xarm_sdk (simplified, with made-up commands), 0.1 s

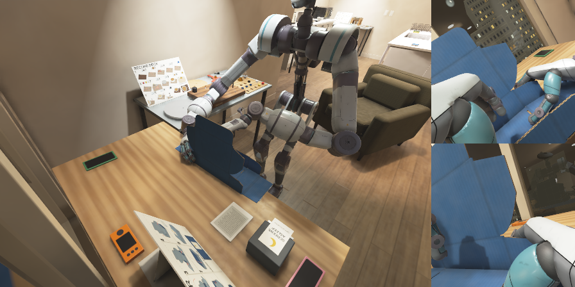R 761 -107 15, 6 85 -52, 92 15 35, 66, tips 42 20 152, 30 107 154, 6 105 154. L 658 -35 80, 37 -7 -93, -91 18 -38, 73, tips 21 -9 153, 30 -103 155, 6 -103 155. Base. Camera 1297 519 751, -58 -54 -62, -70 71 4
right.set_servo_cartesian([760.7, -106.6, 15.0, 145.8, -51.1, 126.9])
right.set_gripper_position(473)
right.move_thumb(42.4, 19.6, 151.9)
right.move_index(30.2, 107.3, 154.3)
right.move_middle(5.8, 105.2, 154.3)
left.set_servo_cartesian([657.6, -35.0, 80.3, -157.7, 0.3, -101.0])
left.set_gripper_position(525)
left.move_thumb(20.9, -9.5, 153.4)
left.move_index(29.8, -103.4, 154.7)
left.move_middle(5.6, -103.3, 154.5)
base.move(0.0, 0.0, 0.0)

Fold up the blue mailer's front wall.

right.set_servo_cartesian([760.2, -101.4, -4.0, 144.7, -49.4, 127.2])
right.set_gripper_position(544)
right.move_thumb(21.5, 8.6, 153.2)
right.move_index(29.9, 104.3, 154.5)
right.move_middle(5.8, 105.4, 154.3)
left.set_servo_cartesian([690.0, -33.2, 75.7, -162.7, -0.2, -101.0])
left.set_gripper_position(413)
left.move_thumb(21.9, -20.5, 153.4)
left.move_index(29.8, -103.0, 154.7)
left.move_middle(5.6, -103.6, 154.4)
